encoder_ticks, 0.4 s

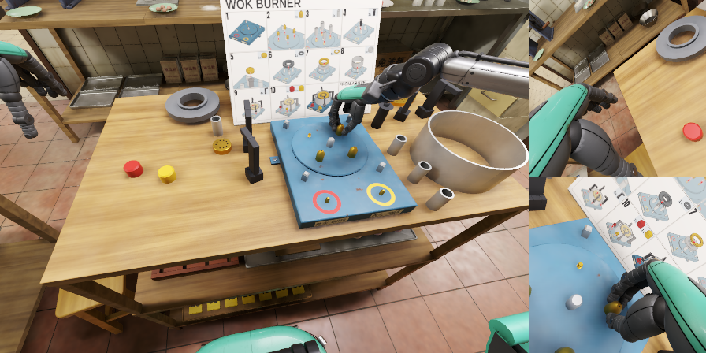R joints 108 70 -108 100 87 -44 7, 563 -292 53, -1 0 -100, 91 42 -1, 9, tips 14 35 124, 24 59 125, 6 59 125, -10 40 61, -21 39 55. L joints 100 72 -77 111 71 -74 41, 542 298 179, 0 0 -100, -100 -1 0, 96, tips 15 12 123, 21 -106 124, 4 -106 125, -13 -107 122, -28 -104 102. Torso joints 218. Base. Head -10 42. Camera 148 -14 421, 61 -13 -78, -17 -99 3
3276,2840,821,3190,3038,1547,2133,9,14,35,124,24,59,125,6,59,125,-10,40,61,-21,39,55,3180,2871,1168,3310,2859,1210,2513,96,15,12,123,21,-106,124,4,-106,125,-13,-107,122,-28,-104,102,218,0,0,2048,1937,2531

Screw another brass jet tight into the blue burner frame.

3275,2777,824,3277,2684,1311,2862,0,18,59,115,22,48,121,6,48,120,-10,41,58,-21,40,52,3180,2872,1167,3309,2859,1212,2512,96,15,12,123,21,-106,124,4,-106,125,-13,-107,122,-28,-104,102,218,0,0,2048,1937,2531
